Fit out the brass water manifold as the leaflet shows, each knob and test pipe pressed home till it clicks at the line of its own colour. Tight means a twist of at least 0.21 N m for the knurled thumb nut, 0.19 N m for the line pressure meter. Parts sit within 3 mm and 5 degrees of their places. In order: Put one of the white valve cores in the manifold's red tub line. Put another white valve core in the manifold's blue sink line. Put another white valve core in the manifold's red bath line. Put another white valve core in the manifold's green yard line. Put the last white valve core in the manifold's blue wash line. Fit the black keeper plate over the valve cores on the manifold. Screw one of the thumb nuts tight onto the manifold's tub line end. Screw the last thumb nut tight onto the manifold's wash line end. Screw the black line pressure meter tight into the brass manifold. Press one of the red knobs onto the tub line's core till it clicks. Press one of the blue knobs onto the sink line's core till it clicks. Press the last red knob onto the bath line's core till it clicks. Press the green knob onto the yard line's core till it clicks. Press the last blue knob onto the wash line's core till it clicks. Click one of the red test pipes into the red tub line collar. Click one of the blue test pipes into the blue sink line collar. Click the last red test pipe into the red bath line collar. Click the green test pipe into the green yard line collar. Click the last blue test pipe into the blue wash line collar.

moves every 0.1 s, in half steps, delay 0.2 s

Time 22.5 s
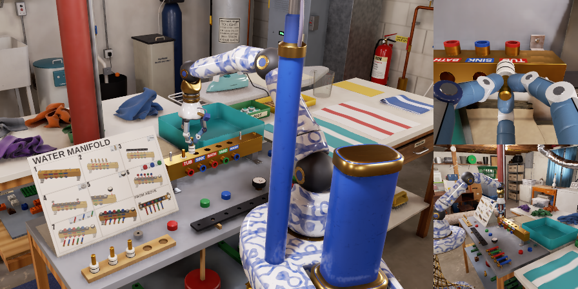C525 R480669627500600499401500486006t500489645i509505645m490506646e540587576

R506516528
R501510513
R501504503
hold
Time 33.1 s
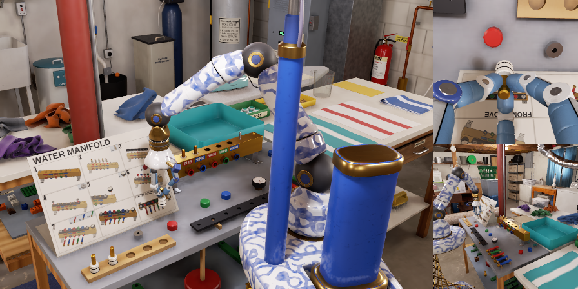C525 R459682558500600500401500485006t500488646i508505646m490506646e530576552

R557462611
R554468611
R551474616
R551478621t500510495i488492492m512492492
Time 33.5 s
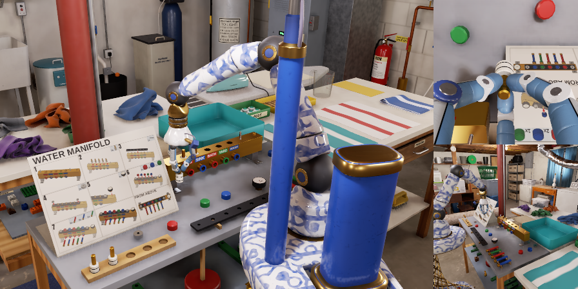C525 R472672584499600499401499486006t500488646i508505646m490506646e540574557

R546486620t500511494i486491491m514491491
R544494621t500512494i485491490
R537502616
R532506609
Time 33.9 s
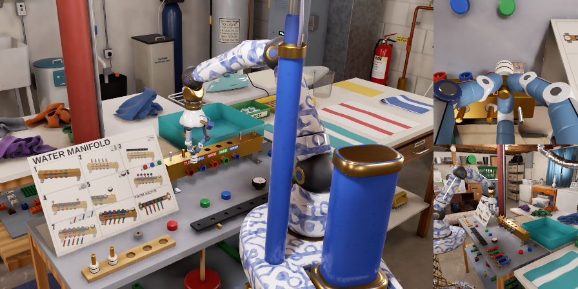C525 R483668609500600499401500486006t500488646i508504646m490506646e545576565

R527508598
R524510589
R517510573502502501500
R513510561
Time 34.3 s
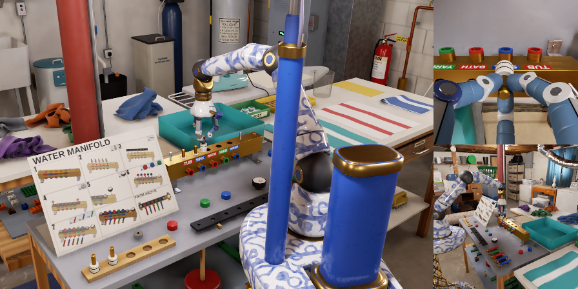C525 R491668632500600499401500486006t500488646i508504646m490506646e545585576

R511512543t500510495i488492492m512492492
R506516528t500511494i487491491m514491491
R502510511t500510495i488492493m512492493
Rt500508496i491493494m510494494
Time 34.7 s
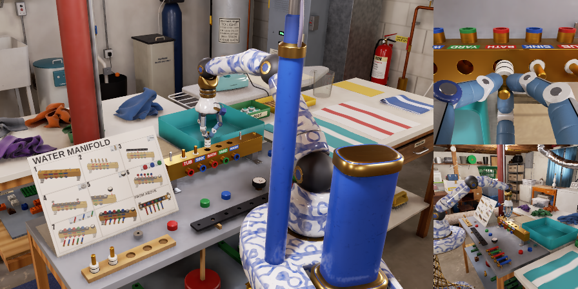C525 R494670644500600499401500487006t500488646i508504646m490506646e544593583

hold
R500500500
Ri490494494
R497504501
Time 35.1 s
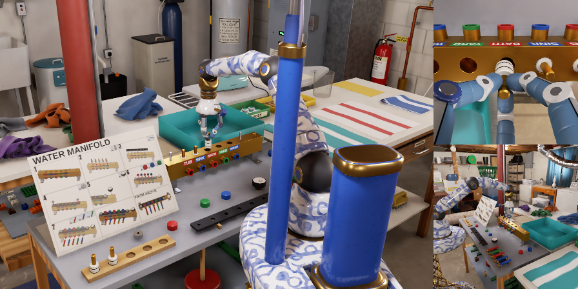C525 R494672646500600499401500487006t500487646i509504646m490506646e544594584

R496508500
R494510498
hold
R500504500
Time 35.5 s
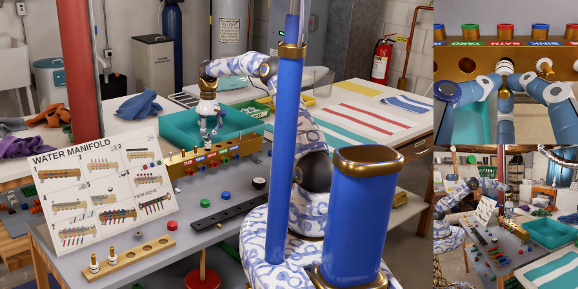C525 R494673647500600500401500487006t500487646i509504646m490506646e544594585

R500506500
R500510500
R500510500
R502512501t500509496m509493494
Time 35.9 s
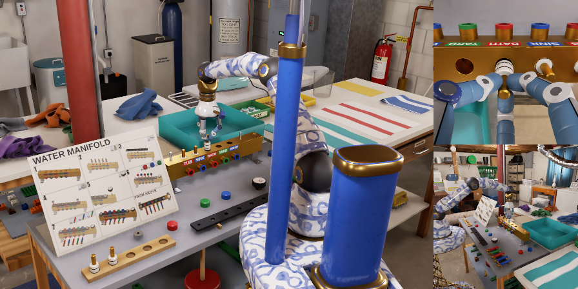C525 R493675646500600500401500487006t500487646i509504646m490506646e543595585

R500512500
R500510500
R500510500
R500510500
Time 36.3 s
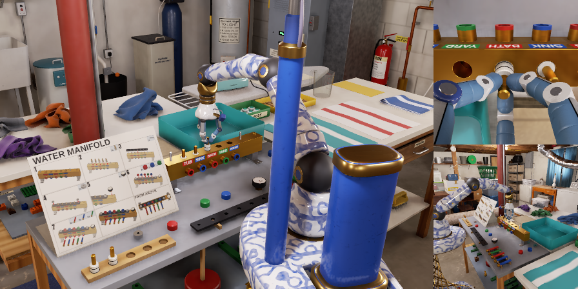C525 R494677647500600499401500487006t500487646i509504646m489505646e543596585

R500512500
R500512500
R500510500
R500510500
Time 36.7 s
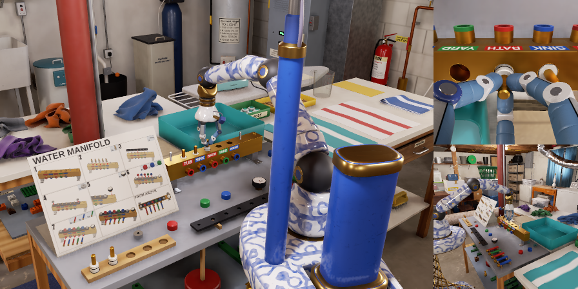C525 R493679647500600500401500487006t500487646i509504646m489505646e543596586

R500510500
R500508500
R500506500
R500504500
